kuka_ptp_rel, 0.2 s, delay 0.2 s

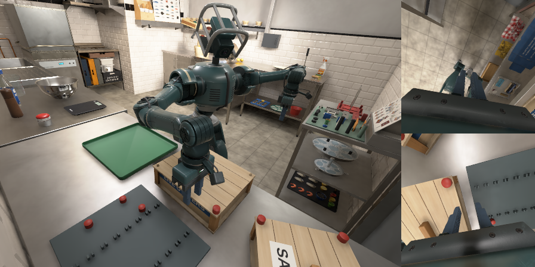R joints 87 53 -69 60 -101 104 -9, 546 -458 135, 1 0 -100, 25 -97 0, 34. L joints 112 53 -95 119 -73 94 -89, 380 202 166, 0 0 -100, 43 -90 0, 14. Torso joints 379. Base. Camera 828 -663 543, -69 52 -51, 57 82 8

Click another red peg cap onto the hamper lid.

R: PTP_REL {A1 -1.63, A2 6.57, A3 0.77, A4 4.13, A5 1.45, A6 -0.30, A7 -2.25}
R: GRIP(39.4)
